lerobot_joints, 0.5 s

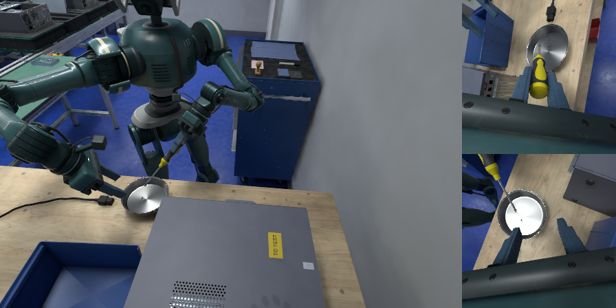R joints 100 80 -95 94 -60 82 -66, 436 -376 1083, 9 50 -86, 98 -18 0, 57. L joints 56 4 -58 102 65 -72 111, 391 -178 1069, 4 -76 -65, -51 54 -66, 24. Torso joints 448. Camera 927 -429 1576, -54 50 -68, 65 76 4
{"right_j1.pos": 100.3, "right_j2.pos": 80.2, "right_j3.pos": -94.8, "right_j4.pos": 93.9, "right_j5.pos": -60.1, "right_j6.pos": 82.4, "right_j7.pos": -66.5, "right_grip.pos": 52, "left_j1.pos": 56.5, "left_j2.pos": 4.3, "left_j3.pos": -58.1, "left_j4.pos": 101.7, "left_j5.pos": 64.6, "left_j6.pos": -71.6, "left_j7.pos": 111.3, "left_grip.pos": 22, "t1.pos": 448.2}

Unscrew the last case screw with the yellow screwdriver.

{"right_j1.pos": 100.2, "right_j2.pos": 80.2, "right_j3.pos": -94.8, "right_j4.pos": 93.9, "right_j5.pos": -60.0, "right_j6.pos": 82.4, "right_j7.pos": -66.6, "right_grip.pos": 52, "left_j1.pos": 58.7, "left_j2.pos": 1.9, "left_j3.pos": -58.6, "left_j4.pos": 96.7, "left_j5.pos": 68.8, "left_j6.pos": -74.1, "left_j7.pos": 107.0, "left_grip.pos": 0, "t1.pos": 448.2}
